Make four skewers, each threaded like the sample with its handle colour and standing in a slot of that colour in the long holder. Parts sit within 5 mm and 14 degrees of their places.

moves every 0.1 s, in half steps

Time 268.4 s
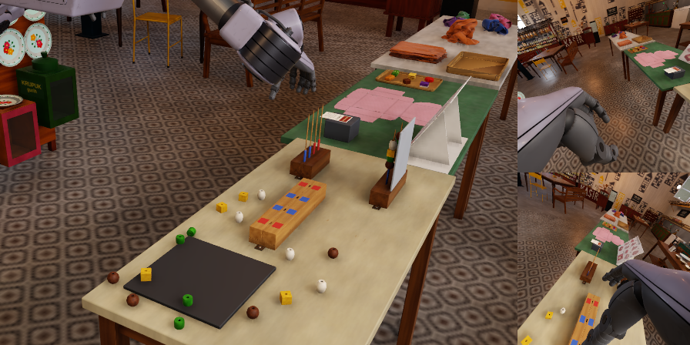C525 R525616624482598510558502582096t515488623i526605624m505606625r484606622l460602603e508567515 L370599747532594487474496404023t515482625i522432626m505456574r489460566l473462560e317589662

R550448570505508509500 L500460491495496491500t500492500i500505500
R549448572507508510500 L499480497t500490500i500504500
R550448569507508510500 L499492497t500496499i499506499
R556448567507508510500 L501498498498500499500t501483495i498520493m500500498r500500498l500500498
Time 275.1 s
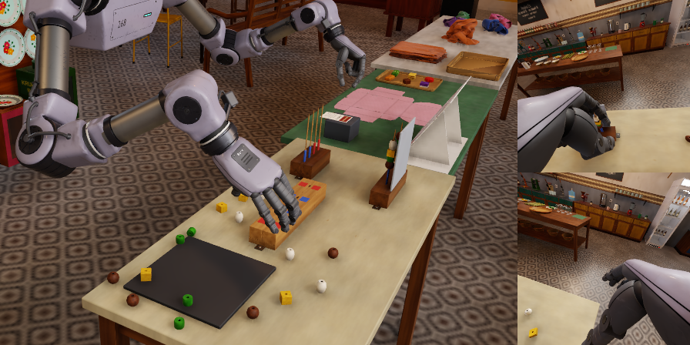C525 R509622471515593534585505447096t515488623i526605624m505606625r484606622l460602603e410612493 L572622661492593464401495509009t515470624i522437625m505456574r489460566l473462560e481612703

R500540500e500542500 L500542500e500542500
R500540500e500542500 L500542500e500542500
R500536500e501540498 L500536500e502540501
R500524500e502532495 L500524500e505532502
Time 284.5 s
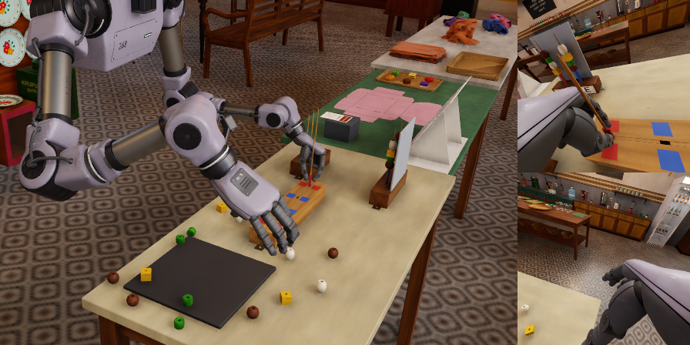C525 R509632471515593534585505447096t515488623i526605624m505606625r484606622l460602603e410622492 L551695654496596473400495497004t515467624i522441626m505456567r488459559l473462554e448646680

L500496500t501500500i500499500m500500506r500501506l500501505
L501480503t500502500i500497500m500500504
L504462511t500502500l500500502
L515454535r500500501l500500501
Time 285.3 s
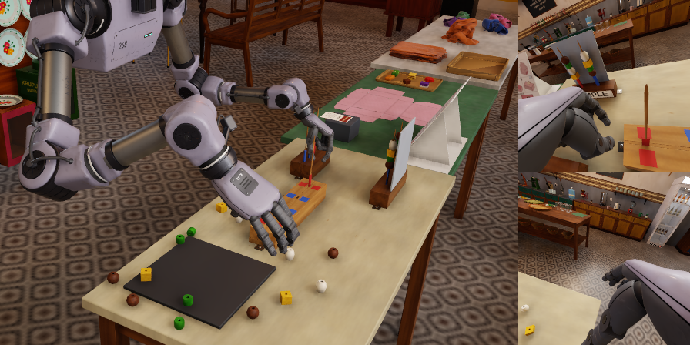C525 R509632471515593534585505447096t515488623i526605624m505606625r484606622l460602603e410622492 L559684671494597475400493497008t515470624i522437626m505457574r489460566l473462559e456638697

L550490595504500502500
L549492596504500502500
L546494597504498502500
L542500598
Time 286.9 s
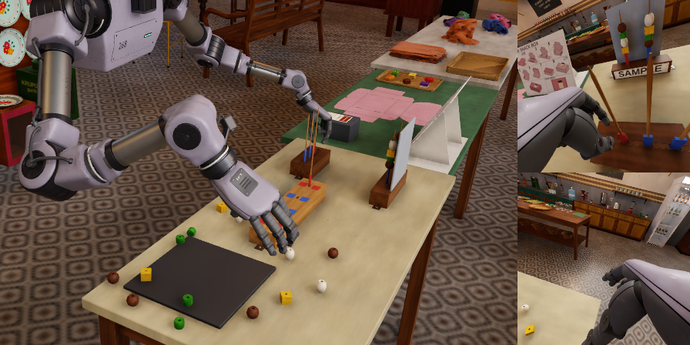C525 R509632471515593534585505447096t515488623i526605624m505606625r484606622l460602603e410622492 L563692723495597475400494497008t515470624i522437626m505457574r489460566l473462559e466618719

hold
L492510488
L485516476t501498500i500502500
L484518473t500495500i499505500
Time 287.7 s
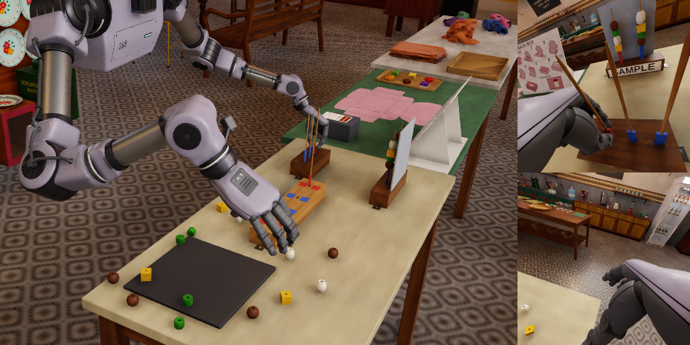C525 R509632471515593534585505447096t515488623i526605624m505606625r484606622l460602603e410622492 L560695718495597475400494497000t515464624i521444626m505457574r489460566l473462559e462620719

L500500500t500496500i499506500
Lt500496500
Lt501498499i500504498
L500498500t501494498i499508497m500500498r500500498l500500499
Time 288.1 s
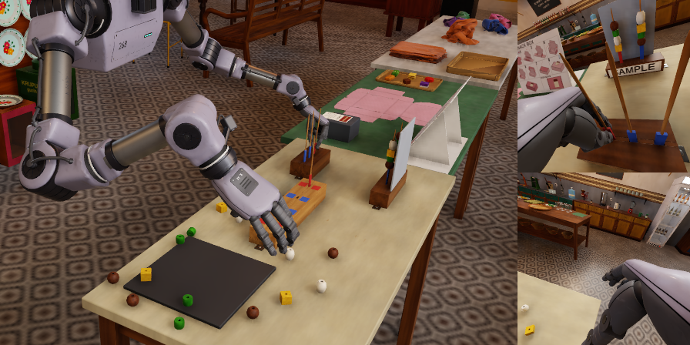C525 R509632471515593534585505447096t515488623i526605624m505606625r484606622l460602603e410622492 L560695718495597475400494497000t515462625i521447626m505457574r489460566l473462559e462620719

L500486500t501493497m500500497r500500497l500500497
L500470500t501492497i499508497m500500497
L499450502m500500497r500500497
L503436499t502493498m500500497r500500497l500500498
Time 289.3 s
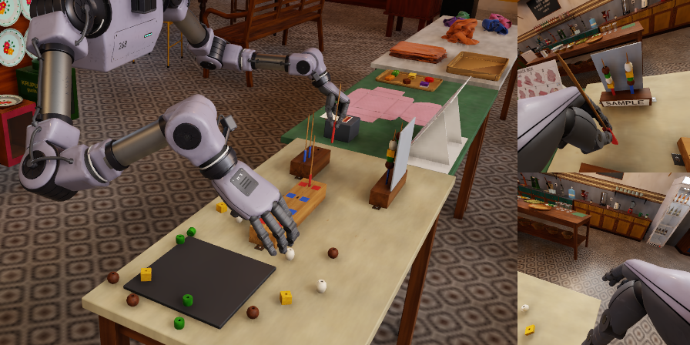C525 R509632471515593534585505447096t515488623i526605624m505606625r484606622l460602603e411623492 L572667695495597475400494497000t514462624i521449626m505456565r488459558l473461552e468620716

L504480399
L501482400
L500482397
L500482402
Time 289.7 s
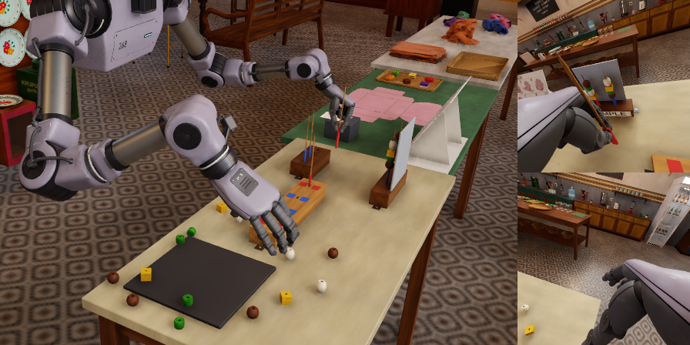C525 R509632471515593534585505447096t515488623i526605624m505606625r484606622l460602603e411623492 L573662674495597475400494497000t514462624i521449626m505456565r488458557l472461552e471631700

L500484421
L499488443
L498494471
L500498489499500502500
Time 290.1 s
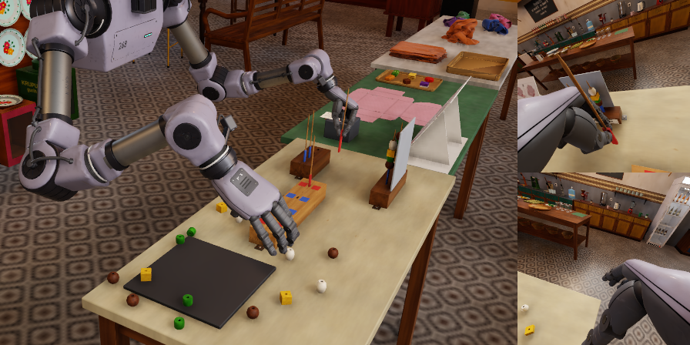C525 R509632471515593534585505447096t515488623i526605624m505606625r484606622l460602603e410623492 L572660661495597475400494497000t514462624i521449626m505456565r488458557l472461552e473636688

hold
hold
B500499500
B497492495
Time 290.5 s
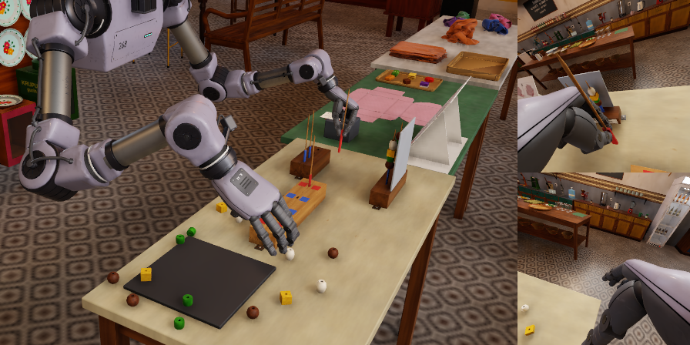C525 R509632471515593534585505447096t515488623i526605624m505606625r484606622l460602603e410622492 L573660661495596474400494497000t514462624i521449626m505456565r488458557l472461552e473636687

B491480487
B484466479
B479454472
B477448468
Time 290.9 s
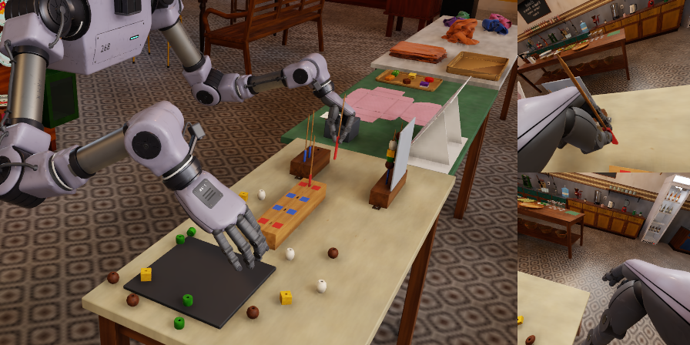C525 R491632456517593533582505443096t515488623i526605624m505606625r484606622l460602603e394623482 L566660642493596475400493502000t514462624i521449626m505456565r488458557l472461552e468636674

R499500497 B477448467
B478451470
B481459475
B487471482
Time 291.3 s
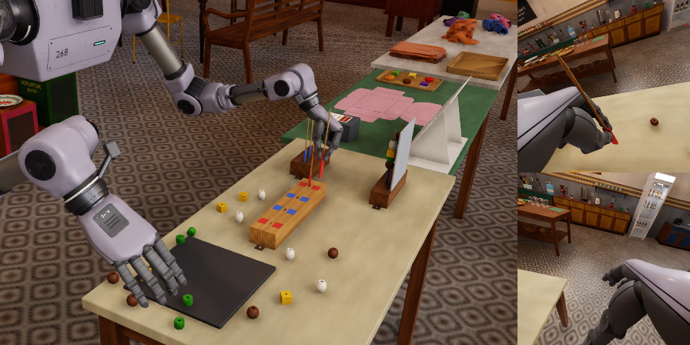C525 R465632435520593532577505436096t515488623i526605624m505606625r484606622l460602603e368622468 L554660614491596475401493510000t514462624i521449626m505456565r488458557l472461552e458636652

B495488491
hold
hold
hold
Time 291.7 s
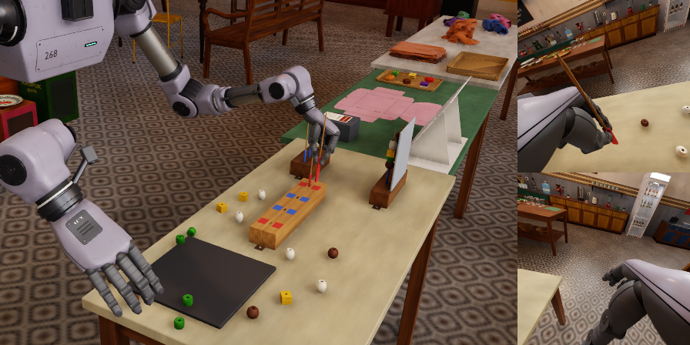C525 R457632429521593531575505434096t515488623i526605624m505606625r484606622l460602603e363623466 L550660607491597476401494513000t514462624i521449626m505456565r488458557l472461552e457636649

hold
hold
hold
L482514492500498500500
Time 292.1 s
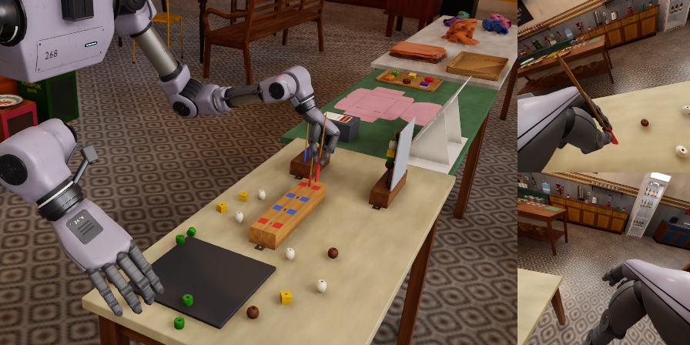C525 R457632430521593531575505434096t515488623i526605624m505606625r484606622l460602603e364623466 L550660607491596475401494513000t514462624i521449626m505456565r488458557l472461552e457636649

L460532482500494500500
L433552472500490500500
L421560467500488500500
L415566464500488500500
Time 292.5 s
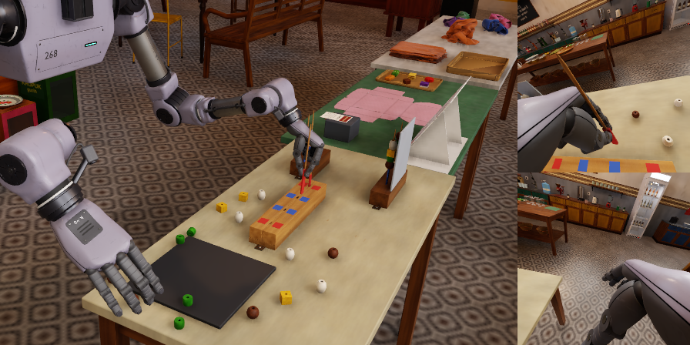C525 R457632429521593531575505434096t515488623i526605624m505606625r484606622l460602603e364623466 L541667603492597475400494508000t514462624i521449626m505456565r488458557l472461552e444643644

L418566463500488500500
L429556468500490500500
L443544475500492500500
L463530485500494500500
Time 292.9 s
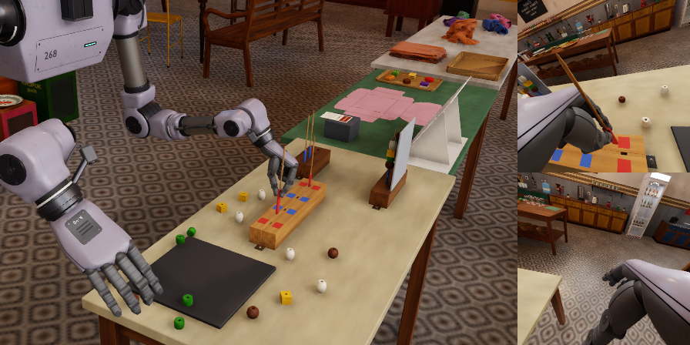C525 R457632429521593531575505434096t515488623i526605624m505606625r484606622l460602603e364623466 L523681595495597474400494499000t514462624i521449626m505456565r488458557l472461552e426648635

L475520491500496500500
L489510495
hold
hold
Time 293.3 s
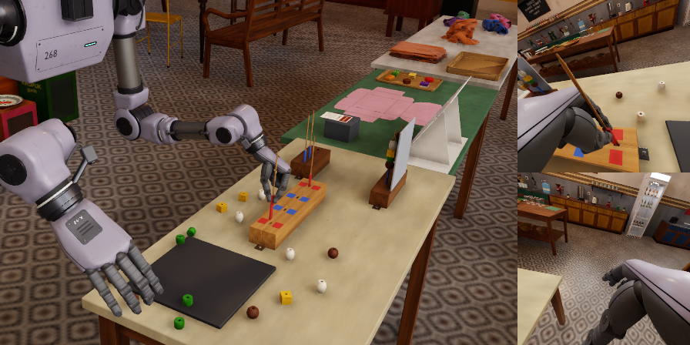C525 R457632429521593531575505434096t515488623i526605624m505606625r484606622l460602603e364623466 L520684594495597474400494497000t514462624i521449626m505456565r488458557l472461552e421649632

hold
hold
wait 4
L499506502499500497500
L497512501501500494500t503492498i499507498
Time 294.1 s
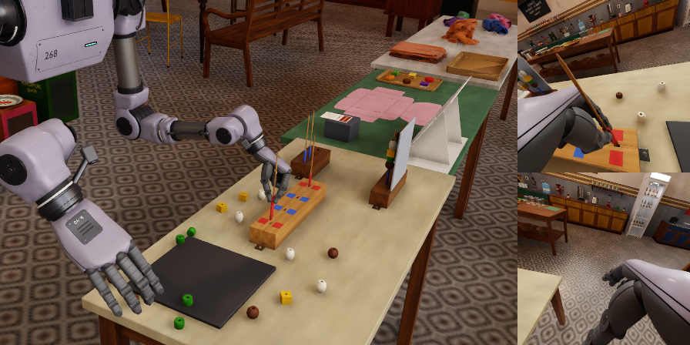C525 R457632429521593531575505434096t515488623i526605624m505606625r484606622l460602603e364623466 L520684594496597474400495497000t514462624i521449626m505456565r488458557l472461552e421649633

L496518500500500496500
L496522498
L499516502
hold
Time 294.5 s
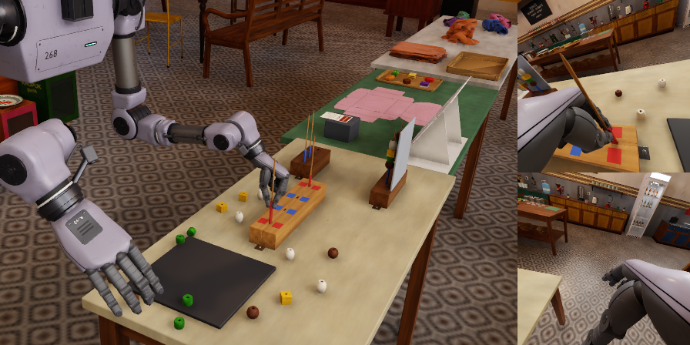C525 R457632429521593531575505434096t515488623i526605624m505606625r484606622l460602603e364623466 L520688594497597474400497497000t515462624i521449626m505456565r488458557l472461552e419649633

hold
hold
L501516498
L500534500
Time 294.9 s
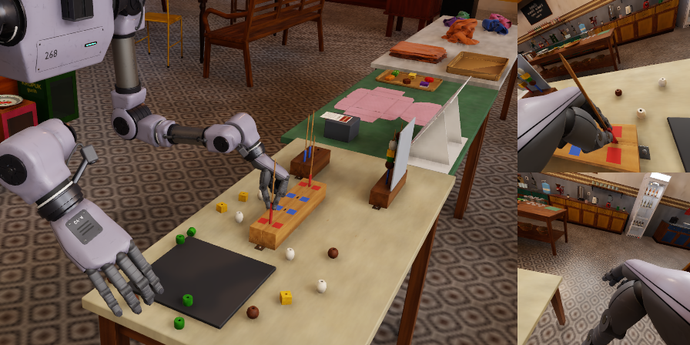C525 R457632429521593531575505434096t515488623i526605624m505606625r484606622l460602603e364623466 L520689594498597474400497497000t515462624i521449626m505456565r488458557l472461552e419649633

L500536500
L500526500t502494498i500505498
L500514500t501498499i500502499
L500508500t500501500i500499500
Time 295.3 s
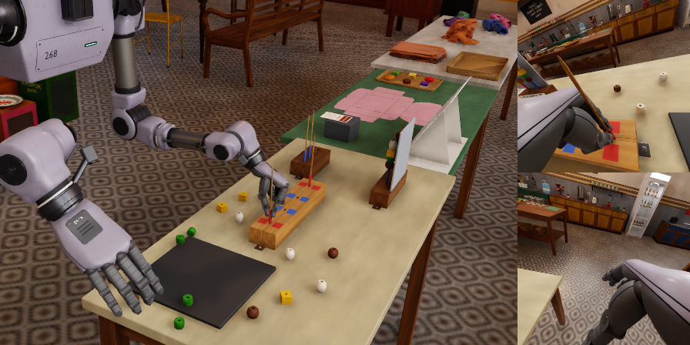C525 R457632429521593531575505434096t515488623i526605624m505606625r484606622l460602603e364623466 L520695594498597474400497497000t515464625i521450625m505456565r488458557l472461552e419649632

hold
Li500497501
Lt501500500i500496501
Lt501502500i501494501
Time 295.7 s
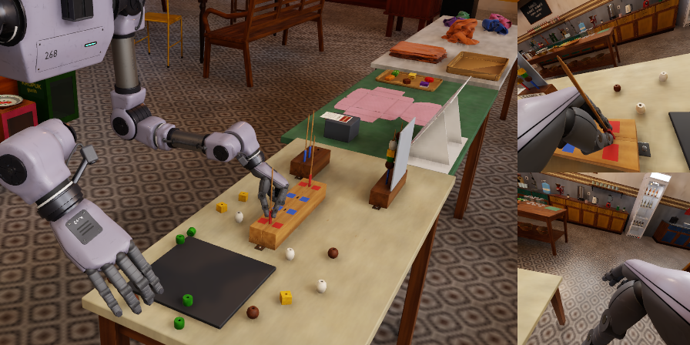C525 R457632429521593531575505434096t515488623i526605624m505606625r484606622l460602603e364623466 L520695594498597474400497497000t515465625i521449626m505456565r488458557l472461552e419649632

Lt501506500i502485501m500501503r500501503l500501502
Lt501508499i502484498m500501506r500501505l500501504
Lt500504499i501491498m500500506r500501506l500501505
Lt499500500i500499499m500500506r500501505l500501505
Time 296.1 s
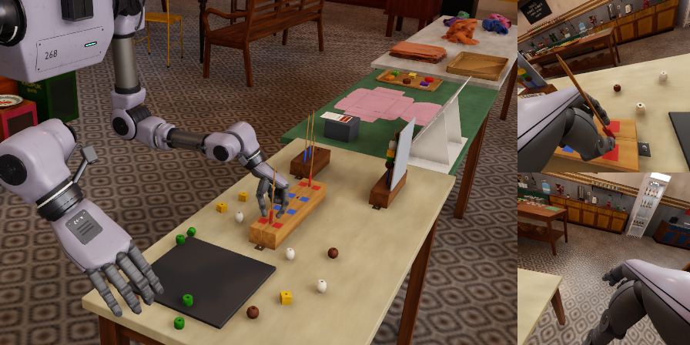C525 R457632429521593531575505434096t515488623i526605624m505606625r484606622l460602603e364623466 L520695594498597474400497497010t515471624i522436625m505457570r489459562l473462556e419649632

L500496500t500499500i500501501m500500504r500501504
L499478502t500499500
L502456505l500500501
L512432516498504499500m500500501
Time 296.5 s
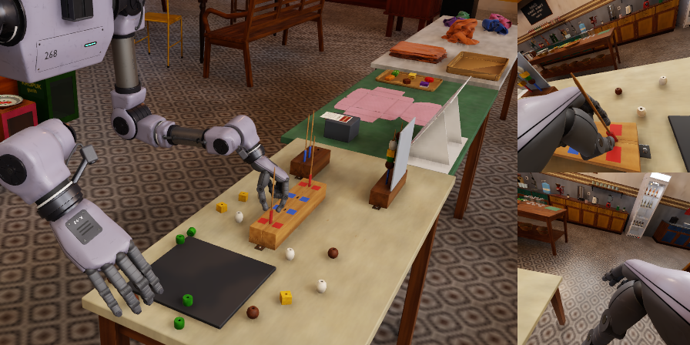C525 R457632429521593531575505434096t515488623i526605624m505606625r484606622l460602603e363623466 L520691595498596474400497497009t515470624i522437626m505457574r489460566l473463559e419649633

L523418526497508501500
L540414529495512502500
L551418523495514502500
L558420517495514502500
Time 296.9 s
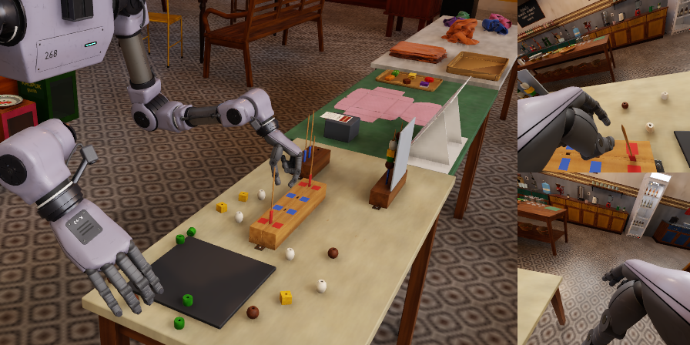C525 R457632429521593531575505434096t515488623i526605624m505606625r484606622l460602603e363623466 L528671600495596471400496506008t515470624i522437626m505457574r489460566l473462559e431646645

L560426514494514504500
L550440511495512502500
L538454508497508501500
L518478504497504501500
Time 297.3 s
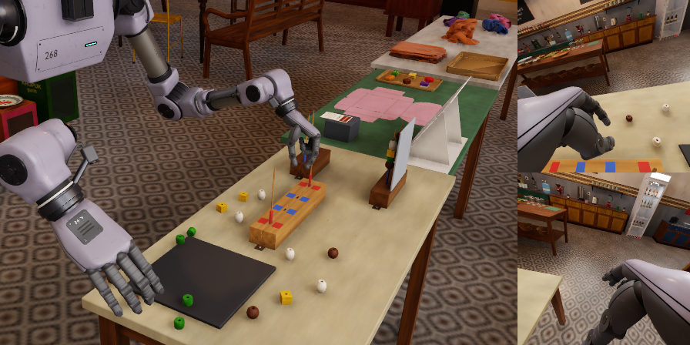C525 R457632430521593531575505434096t515488623i526605624m505606625r484606622l460602603e364623466 L537660602491595469401495513008t515470624i522437626m505457574r489460566l473462559e446639653

hold
hold
hold
B500501500
B496507500
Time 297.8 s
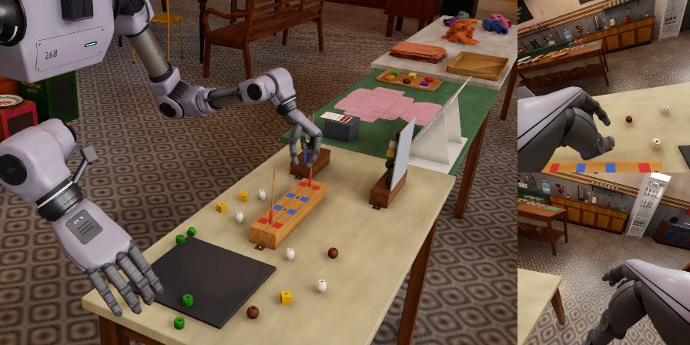C525 R457632429521593531575505434096t515488623i526605624m505606625r484606622l460602603e364623466 L538660602491594468401495514008t515470624i522437626m505457574r489460566l473462559e447639654

B488518500
B479531500
B473541499
B469548499
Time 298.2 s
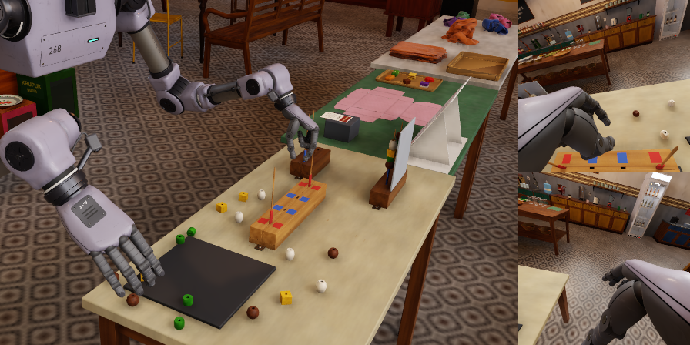C525 R456632443521593531575505434096t515488623i526605624m505606625r484606622l460602603e362623479 L537660615491594468401495514008t515470624i522437626m505457574r489460566l473462559e446639667

B467551499
B468549500
B471543500
B476535499
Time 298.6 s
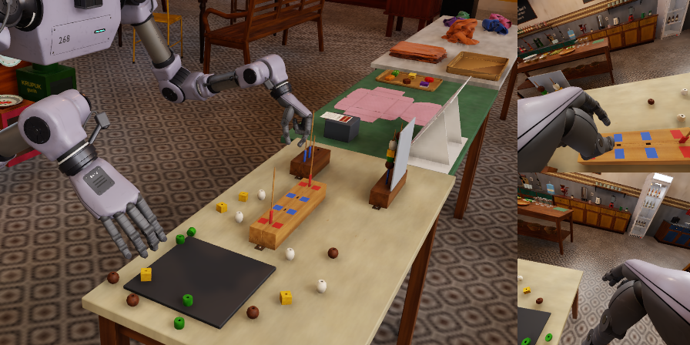C525 R453632467521593531575505434096t515488623i526605624m505606625r484606622l460602603e360623504 L534660640491594468401495514008t515470624i522437626m505457574r489460566l473462559e443639691

B484523499
B493511500
hold
hold
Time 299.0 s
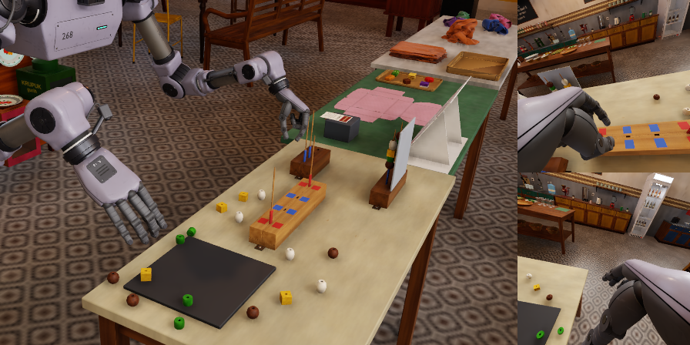C525 R452632475521593531575505434096t515488623i526605624m505606625r484606622l460602603e359623511 L534660647491594468401495514008t515470624i522437626m505457574r489460566l473462559e443639699

hold
hold
hold
hold
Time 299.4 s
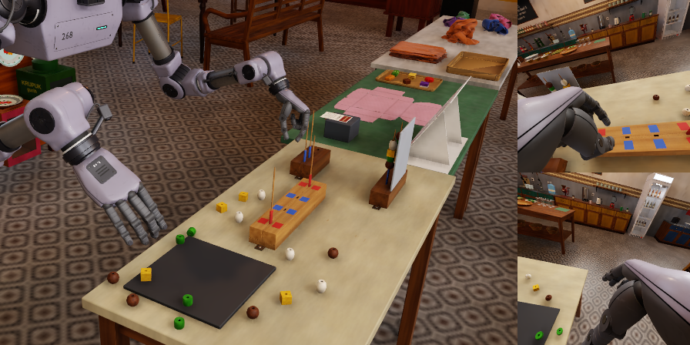C525 R452632474521593531575505434096t515488623i526605624m505606625r484606622l460602603e359623511 L534660647491594468401495514008t515470624i522437626m505457574r489460566l473462559e443639698

L498508523500498500500
L498516549
L496526577502496501500
L498530593503494499500
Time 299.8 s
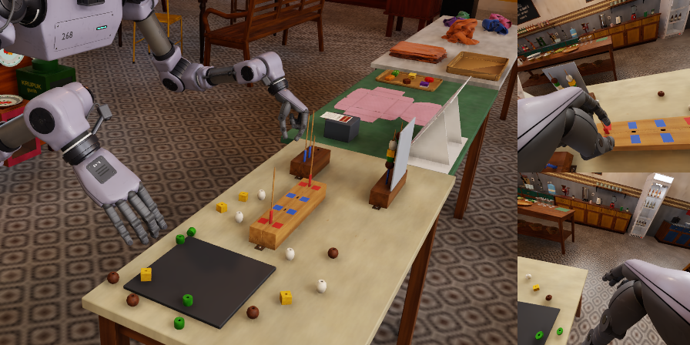C525 R452632474521593531575505434096t515488623i526605624m505606625r484606622l460602603e359623511 L533663656491594469401495512008t515470624i522437626m505457574r489460566l473462559e441634710

L496534601503494499500
L496534601502494501500
L495536603504494502500
L497532599503494499500
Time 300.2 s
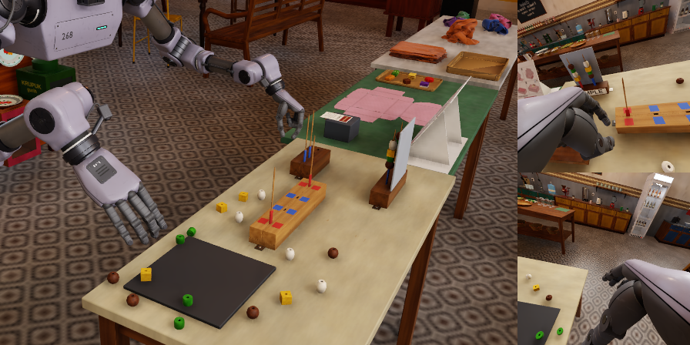C525 R452632474521593531575505434096t515488623i526605624m505606625r484606622l460602603e359622511 L533670677492595470400494508008t515470624i522437626m505457574r489460566l473462559e438620731

L497534604503494499500
L500534603502494501500
L509536603504494502500
L518536596504492500500
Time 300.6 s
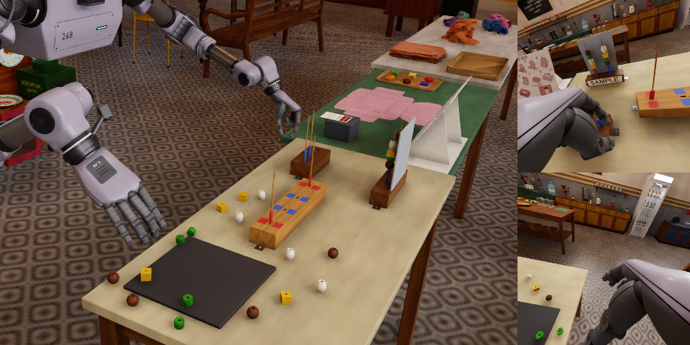C525 R452632474521593531575505434096t515488623i526605624m505606625r484606622l460602603e359622511 L533676696493596471400494504008t515470624i522437626m505457574r489460566l473462559e438605742

L534536590503492499500
L549538586503494499500
L573538563504494500500
L585538536504494500500
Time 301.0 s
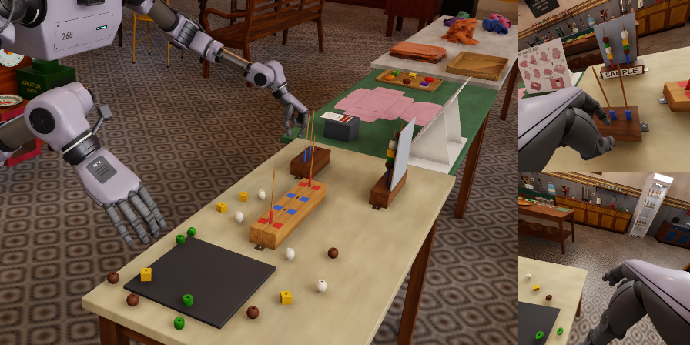C525 R452632475521593531575505434096t515488623i526605624m505606625r484606622l460602603e359623511 L541684715495596473400494499008t515470624i522437626m505457574r489460566l473462559e444612735

L577536504
L561528486
L542520484
L528512486
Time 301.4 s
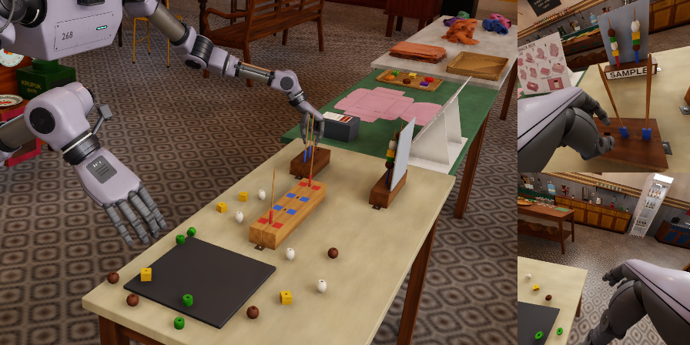C525 R452632474521593531575505434096t515488623i526605624m505606625r484606622l460602603e359623511 L557691716495596473400494497008t515470624i522437626m505457574r489460566l473462559e457620718

L514508493
L504502495502498501500
hold
hold
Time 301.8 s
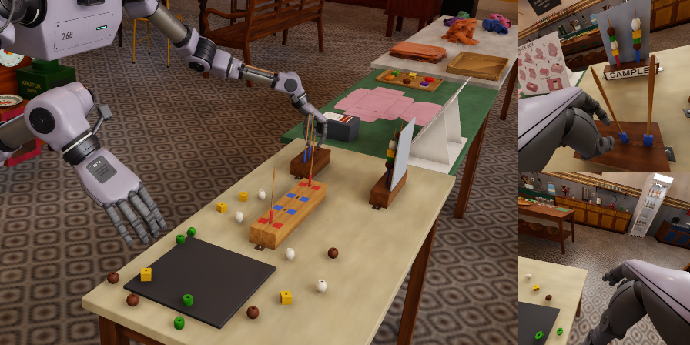C525 R452632474521593531575505434096t515488623i526605624m505606625r484606622l460602603e359623511 L558692715495597474400494496008t515470624i522437626m505457574r489460566l473462559e459621715

hold
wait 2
L499500497
hold
hold
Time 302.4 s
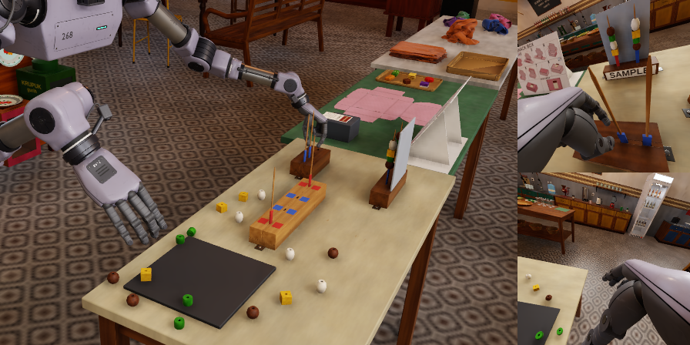C525 R452632474521593531575505434096t515488623i526605624m505606625r484606622l460602603e359623511 L558692714495597474400494497008t515470624i522437626m505457574r489460566l473462559e459621715

hold
L492508488
L485516474t500499500i500502500
L484518473t500496500i500506500
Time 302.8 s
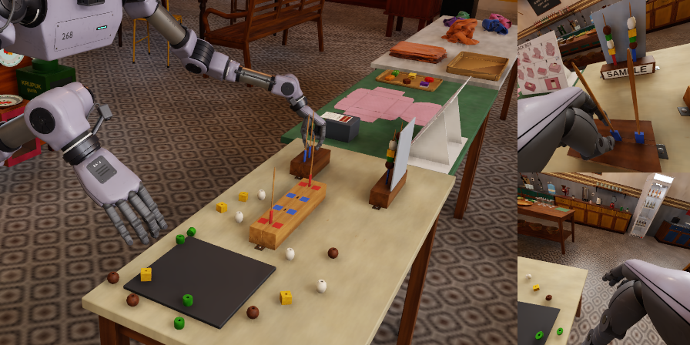C525 R452632474521593531575505434096t515488623i526605624m505606625r484606622l460602603e359623511 L556694711495597474400494496008t515470624i522437626m505457574r489460566l473462559e457622715

L489512480
L496504489t500496500i500506499
Lt500496500i500506499
Li500505500
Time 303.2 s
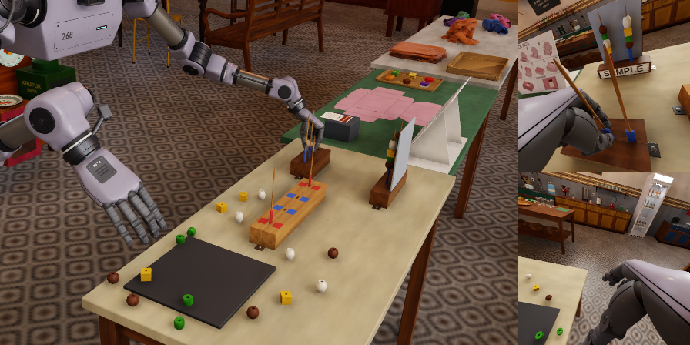C525 R452632474521593531575505434096t515488623i526605624m505606625r484606622l460602603e359623511 L555695709495597474400494496000t515465624i521445625m505457574r489460566l473462559e455624715

Lt500496500
Lt500496500i500504500
Lt500496500
L500498500t500498499i499504498
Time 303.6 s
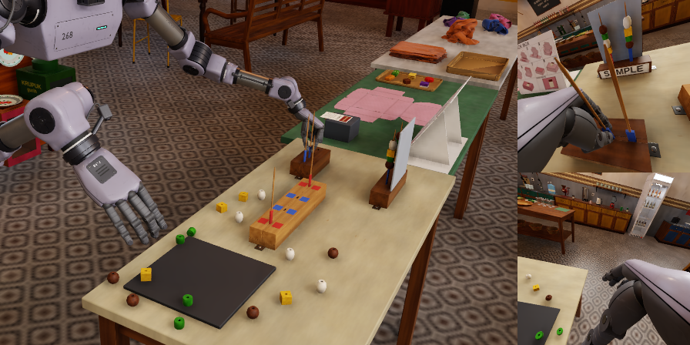C525 R452632474521593531575505434096t515488623i526605624m505606625r484606622l460602603e359623511 L555695709495597474400494496000t515462625i521447626m505457574r489460566l473462559e455624715

L500484500t501494498i500508497m500500497r500499498l500500498
L500466500r500500497
L499446502t501492498m500500497l500500497
L496436500m500500497r500500497
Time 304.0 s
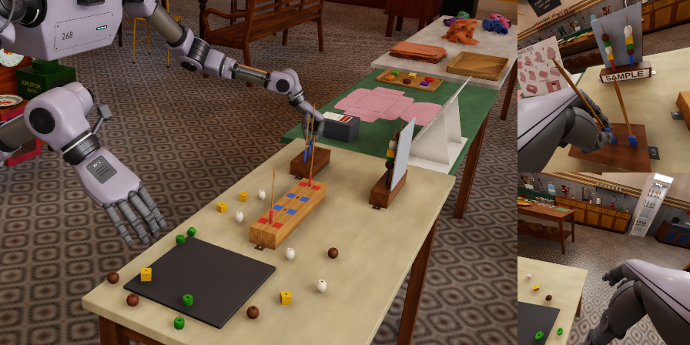C525 R452632474521593531575505434096t515488623i526605624m505606625r484606622l460602603e359623511 L555687709495597475400494496000t514462624i521448625m505457571r489460563l473462557e454622719

L470440499500498500500m500500497r500500497l500500498
L439454495m500500497l500500498
L413476483499498502500m500500497r500500497l500500498
L405488466497498501500
